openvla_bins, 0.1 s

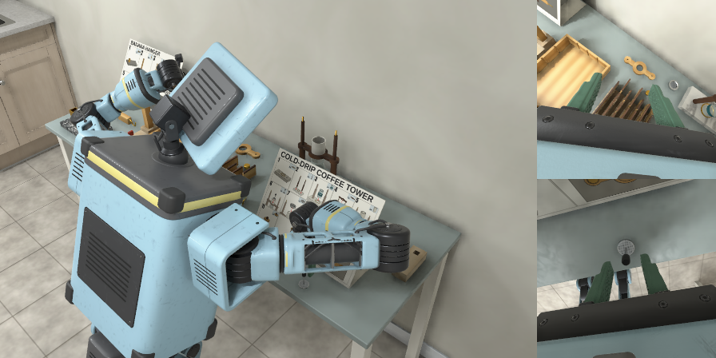R 109 272 1491, 3 79 61, 74 40 -55, 40. L -270 -306 1770, 22 14 97, 96 15 -24, 68. Base. Camera 1207, -3 -79 -61

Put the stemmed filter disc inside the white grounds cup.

128 131 130 128 128 128 93 128 128 128 128 128 128 158 128 128 128
